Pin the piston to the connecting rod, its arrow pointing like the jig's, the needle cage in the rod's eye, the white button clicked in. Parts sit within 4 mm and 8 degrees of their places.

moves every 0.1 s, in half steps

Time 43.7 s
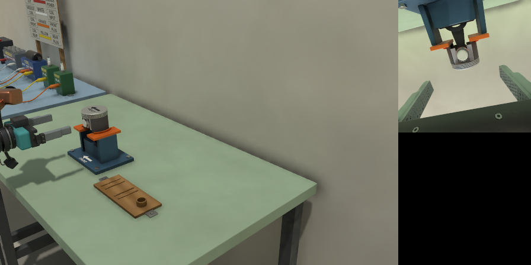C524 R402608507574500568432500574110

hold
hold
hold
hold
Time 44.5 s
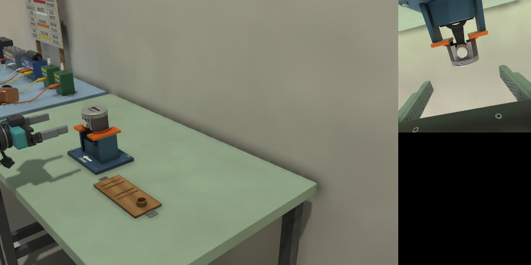C524 R402608506574500568432500574110

hold
hold
hold
hold
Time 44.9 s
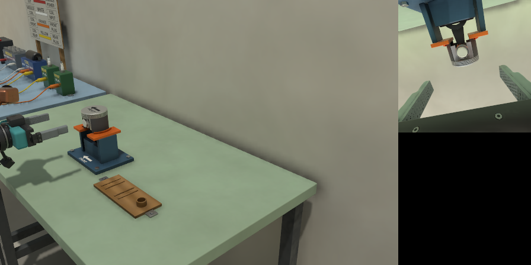C524 R402608506574500568432500574110

done
